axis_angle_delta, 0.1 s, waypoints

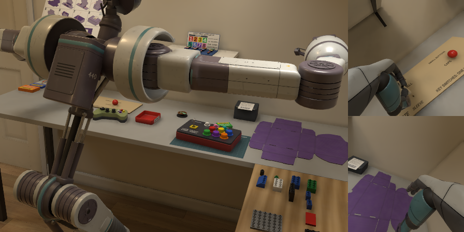R 714 -634 282, 0 1 -100, 99 -16 0, 119, tips 21 -14 152, 30 130 154, 6 130 155. L 660 659 75, 0 0 -100, -100 0 0, 0, tips 24 -45 132, 27 -71 135, 8 -54 82. Base. Camera -881 -785 729, 83 43 -36, 48 -88 5

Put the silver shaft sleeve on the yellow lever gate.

right position: 0.0 0.0 0.0; thumb: 0.0 0.0 0.0
left position: -0.1 -1.0 3.0; rotation: -0.18 0.19 0.96 0.5; thumb: 0.1 -0.6 -0.2; index: 0.1 0.8 -0.4; middle: 0.0 0.0 -0.3
base: 0.0 0.0 0.0
